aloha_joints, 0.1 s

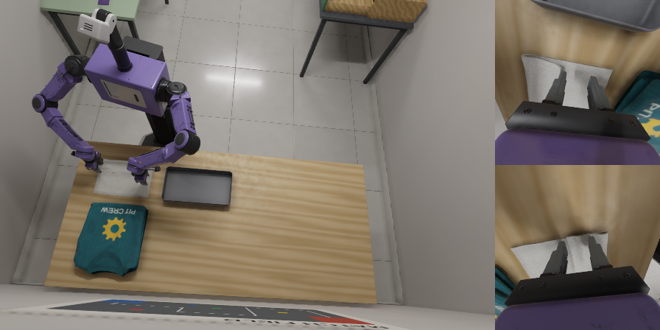R joints 45 41 108 109 -92 -106 -7, 416 -129 834, 0 0 -100, -97 -23 0, 41. L joints 107 35 44 114 -75 -60 14, 418 151 870, 0 0 -100, 97 24 0, 42. Torso joints 821. Base. Camera 827 690 2479, -38 -1 -92, -27 96 10
[1.860, 0.603, 0.766, 1.983, -1.316, -1.046, 0.240, 0.44, 0.780, 0.714, 1.883, 1.896, -1.608, -1.853, -0.118, 0.44, 0.821, 0.000, 0.000, 0.000]

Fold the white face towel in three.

[1.860, 0.603, 0.766, 1.984, -1.316, -1.046, 0.241, 0.44, 0.781, 0.714, 1.885, 1.890, -1.598, -1.853, -0.123, 0.38, 0.821, 0.000, 0.000, 0.000]
